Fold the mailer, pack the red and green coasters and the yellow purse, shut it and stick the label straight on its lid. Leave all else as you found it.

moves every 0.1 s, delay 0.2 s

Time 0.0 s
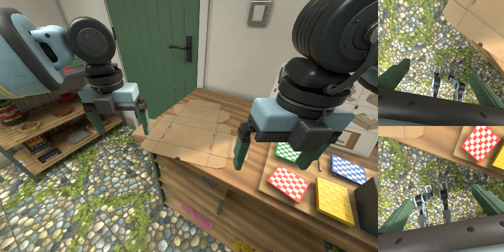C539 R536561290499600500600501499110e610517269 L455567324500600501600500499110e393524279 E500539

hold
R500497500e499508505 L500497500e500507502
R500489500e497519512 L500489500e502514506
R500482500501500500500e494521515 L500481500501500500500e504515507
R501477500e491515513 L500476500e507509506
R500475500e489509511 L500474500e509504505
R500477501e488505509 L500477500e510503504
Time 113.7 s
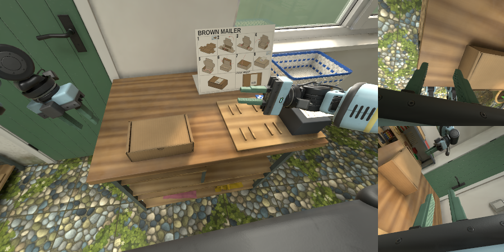C551 R548578338401509495490401512026e630548273 L418592324525597503595474518048e372552253 E490550

R542506494505481489500
R516501498
hold
hold
R499500500
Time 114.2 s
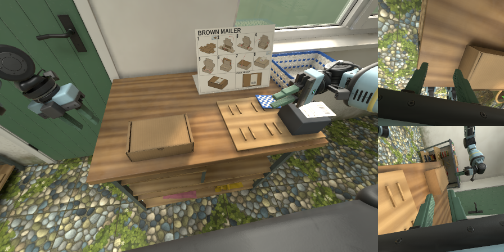C551 R566581336408525471474403498026e626546278 L418592324525597503595474518048e372552253 E490550

hold
hold
R500499499501500500500
hold
hold
hold
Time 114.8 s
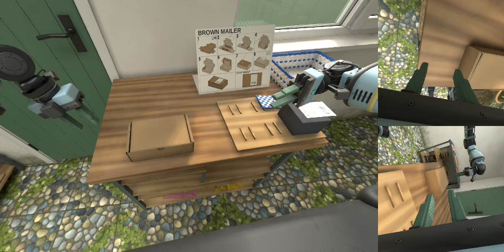C551 R566581335408525471474403498026e626546277 L418592324525597503595474517048e372552253 E490550

hold
R499500500 B500497500
B500493500
B500489500
B500485500
B500482500
B500478500
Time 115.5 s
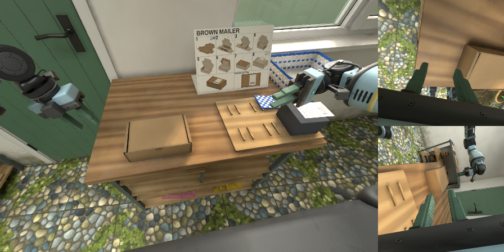C551 R566581335408525471474403498026e627546278 L418592324526597503595474517048e373552253 E490550

B500474500
B499472500
B499470500
B500467500
B500465499
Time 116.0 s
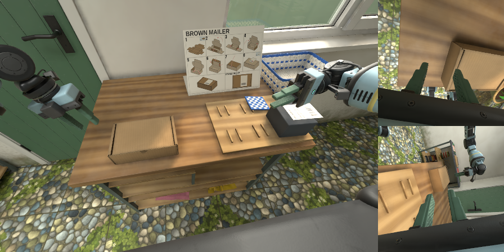C551 R566581335408525471474403498026e626546277 L418592324526597503595474517048e372552253 E490551

R501501501 B500464499
B500463500
B500462500
B500462500
B500463500
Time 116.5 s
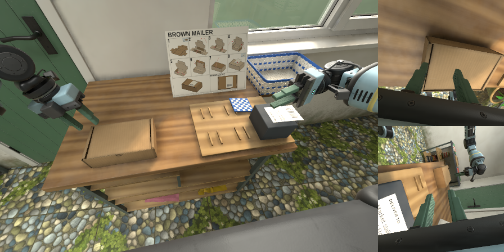C551 R566581335408525471474403498026e628546278 L418592324525597503595474518048e374552254 E490550

B499464500
B499465500
B500466500
B500469500
B500472500
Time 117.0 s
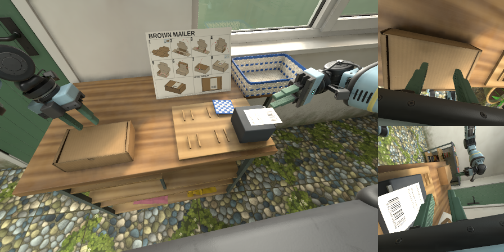C551 R566581335408525471474403497026e626546278 L418592324525597503595474517048e372552253 E490550

B500475500
L499500499 B500477499
B500481499
B500485500
B500488500
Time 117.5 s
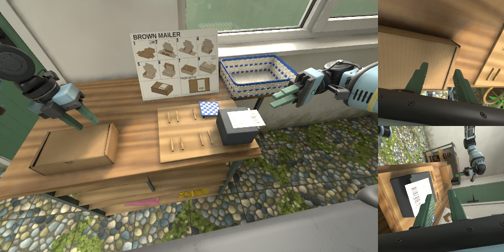C551 R566581335408525471474403498026e626546277 L418592324525597503595475518048e372552253 E490550

B500493500
B500497500
hold
hold
hold
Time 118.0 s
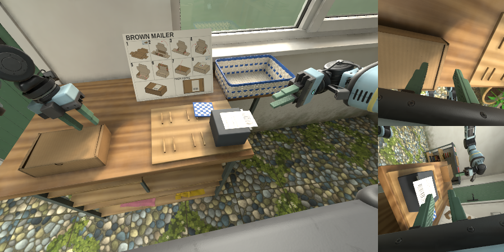C551 R566581335408525471474403498026e626546278 L418592324525597503595474518048e372552253 E490550

hold
R500521501
R498542501500499500500
R495544500
R493534500
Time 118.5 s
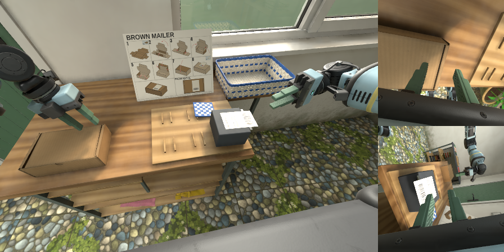C551 R566590335408525470474403497026e624550280 L418592324525597503595474517048e372552253 E490550

R495519499
hold
R500500500
hold
R498500500
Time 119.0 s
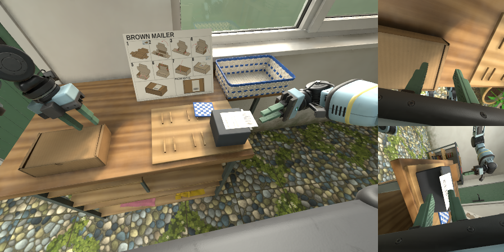C551 R564599335408525470474403497026e622554281 L418592324525597503595474517048e372552253 E490550

R490501500
R481501499
R479501499
R483501499e497497504
R490500499
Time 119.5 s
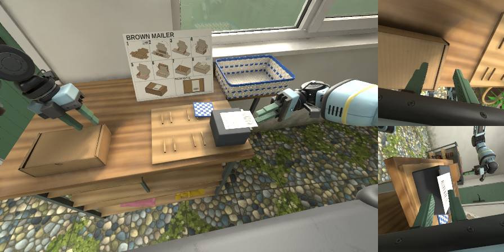C551 R556600335408526470474403497026e621554282 L418592324525597503595474518048e372552253 E490550

hold
hold
R501500500
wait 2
R500500500500500500474
hold
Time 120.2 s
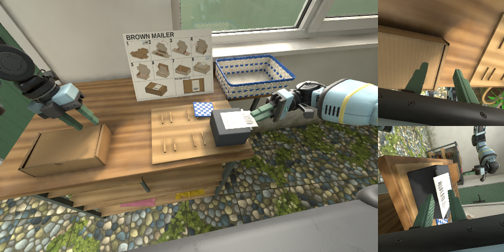C551 R554599335408526470474403497026e620553283 L418592324525597503595474517048e372552253 E490550

hold
hold
R503501500
R507496501
R510487501
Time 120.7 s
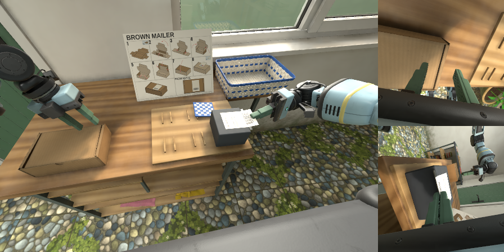C551 R554598335408524470475403498000e621553283 L418592324526597503595474517048e372552253 E490550

R512476501
R508470500
R506467500
R491474503500504500500
R465487508501511500500
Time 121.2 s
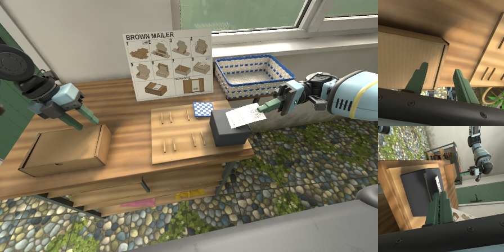C551 R559587335408525470474403497000e624548279 L418592324525597503595474518048e372552253 E490550

R445496511501516500500e502496498
R440498511500519500500e501497499
R441498509498520501500e499499501
R442497506497521501500
R444498503497521501500
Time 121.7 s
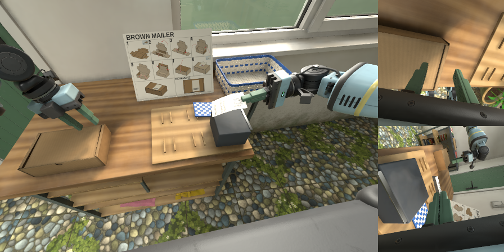C551 R533581340403525498475403504000e625546279 L418592324525597503595474518048e372552253 E490551

R446498500496520501500
R449499497495520501500
R452499494495521501500
R456501491496521500500
R461502488496519499500
